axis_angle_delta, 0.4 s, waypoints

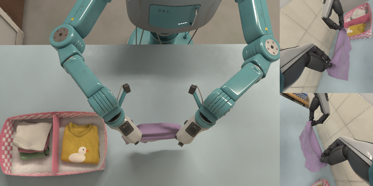R 650 -161 1059, 1 0 -100, 76 65 1, 0, tips 15 35 126, 21 49 125, 6 48 126. L 650 14 1054, 0 1 -100, -77 64 0, 0, tips 18 -41 124, 22 -54 126, 4 -46 122. Base. Camera 741 -132 2042, -23 0 -97, -1 100 0

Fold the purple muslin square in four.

right position: 0.5 -0.5 -3.0; gripper: 0.1; thumb: 0.4 3.6 -1.7; index: -0.3 -2.2 -1.1; middle: -0.1 -1.2 -0.6
left position: 0.5 -0.5 -2.5; rotation: 0.23 -0.44 -0.87 0.4; thumb: 0.1 -2.7 -1.4; index: -0.3 2.3 -1.1; middle: 0.1 0.3 -0.2
base: 0.0 0.0 0.0
